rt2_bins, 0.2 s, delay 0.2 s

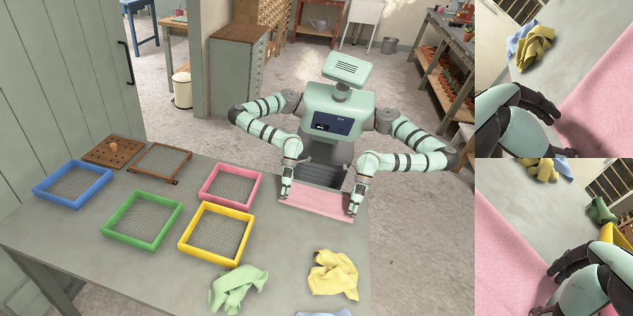R 570 -128 28, -1 0 -100, 100 3 -1, 41, tips 12 12 104, 18 66 105, 3 66 106. L 563 133 27, -1 0 -100, -100 3 1, 41, tips 13 -12 104, 18 -66 106, 4 -66 105. Base. Camera 1404 -91 858, -74 -22 -63, -32 94 4

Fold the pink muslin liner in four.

0 128 128 126 128 128 128 126 128 128 128 128 128 128 128 128 128 128 128 126 128 128 128 125 128 128 128 128 128 128 128 128 128 128 128 128
